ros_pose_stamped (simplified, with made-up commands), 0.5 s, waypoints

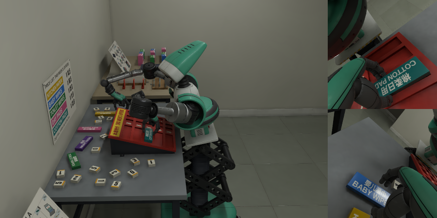R 498 -338 57, 1 1 -100, -100 2 -1, 57, tips 15 11 124, 23 83 125, 6 83 125, -10 41 66, -22 39 60. L 285 71 82, 24 6 -97, 97 0 24, 42, tips 16 -18 124, 24 -74 126, 6 -74 125, -10 -43 56, -22 -42 51. Base. Camera 196 1740 967, 0 -91 -41, -100 1 -2
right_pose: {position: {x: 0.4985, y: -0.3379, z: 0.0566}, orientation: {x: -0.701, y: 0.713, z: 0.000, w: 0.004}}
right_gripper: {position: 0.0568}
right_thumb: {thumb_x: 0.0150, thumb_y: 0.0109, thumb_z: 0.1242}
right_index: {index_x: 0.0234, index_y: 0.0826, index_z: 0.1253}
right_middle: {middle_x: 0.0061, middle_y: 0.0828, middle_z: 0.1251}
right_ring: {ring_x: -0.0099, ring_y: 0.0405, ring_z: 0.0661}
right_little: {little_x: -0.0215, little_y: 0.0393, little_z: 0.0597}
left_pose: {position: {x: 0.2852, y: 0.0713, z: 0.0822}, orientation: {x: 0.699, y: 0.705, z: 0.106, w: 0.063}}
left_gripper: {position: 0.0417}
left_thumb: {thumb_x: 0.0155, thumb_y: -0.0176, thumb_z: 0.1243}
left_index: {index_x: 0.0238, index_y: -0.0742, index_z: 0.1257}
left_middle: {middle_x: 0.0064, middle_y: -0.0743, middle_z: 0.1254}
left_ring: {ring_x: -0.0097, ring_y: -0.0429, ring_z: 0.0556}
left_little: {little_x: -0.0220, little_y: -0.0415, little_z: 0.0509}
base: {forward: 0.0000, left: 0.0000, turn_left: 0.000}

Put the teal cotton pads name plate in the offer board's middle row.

right_pose: {position: {x: 0.4986, y: -0.3379, z: 0.0566}, orientation: {x: -0.701, y: 0.713, z: 0.000, w: 0.004}}
right_gripper: {position: 0.0572}
right_thumb: {thumb_x: 0.0152, thumb_y: 0.0107, thumb_z: 0.1241}
right_index: {index_x: 0.0234, index_y: 0.0828, index_z: 0.1253}
right_middle: {middle_x: 0.0060, middle_y: 0.0830, middle_z: 0.1250}
right_ring: {ring_x: -0.0100, ring_y: 0.0404, ring_z: 0.0653}
right_little: {little_x: -0.0209, little_y: 0.0393, little_z: 0.0589}
left_pose: {position: {x: 0.2868, y: 0.0712, z: 0.0829}, orientation: {x: 0.699, y: 0.705, z: 0.106, w: 0.063}}
left_gripper: {position: 0.0498}
left_thumb: {thumb_x: 0.0155, thumb_y: -0.0141, thumb_z: 0.1243}
left_index: {index_x: 0.0239, index_y: -0.0790, index_z: 0.1258}
left_middle: {middle_x: 0.0065, middle_y: -0.0792, middle_z: 0.1255}
left_ring: {ring_x: -0.0099, ring_y: -0.0422, ring_z: 0.0560}
left_little: {little_x: -0.0214, little_y: -0.0407, little_z: 0.0516}
